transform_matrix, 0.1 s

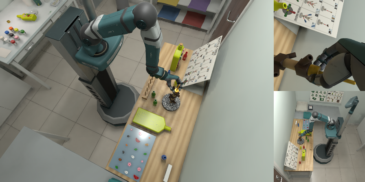R 581 34 254, 57 -47 -67, 63 78 -1, 21, tips 15 28 124, 21 64 126, 4 65 125. Base. Camera 550 -421 1163, -21 35 -91, 91 41 -6
matrix: -0.527 0.630 0.571 0.581 0.417 0.777 -0.472 0.034 -0.741 -0.011 -0.671 0.254; gripper: 0.021; thumb: 0.015 0.028 0.124; index: 0.021 0.064 0.126; middle: 0.004 0.065 0.125
base: 0.000 0.000 0.000

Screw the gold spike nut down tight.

matrix: -0.574 0.723 0.385 0.583 0.578 0.690 -0.436 0.033 -0.581 -0.028 -0.814 0.255; gripper: 0.006; thumb: 0.016 0.041 0.121; index: 0.021 0.054 0.123; middle: 0.004 0.060 0.124
